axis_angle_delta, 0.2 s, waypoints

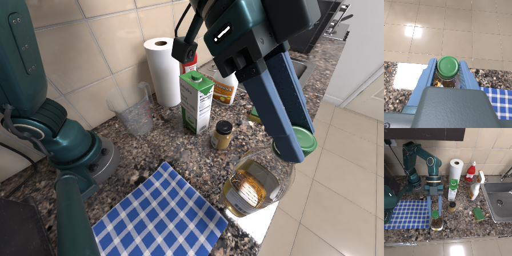R 202 -379 1187, -1 -71 -71, -100 0 1, 35. Camera 58 -350 1311, 48 42 -77, 66 -75 0

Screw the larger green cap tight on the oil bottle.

position: 0.0 0.0 -0.1; rotation: -0.03 -0.03 -1.00 13.2; gripper: 2.5
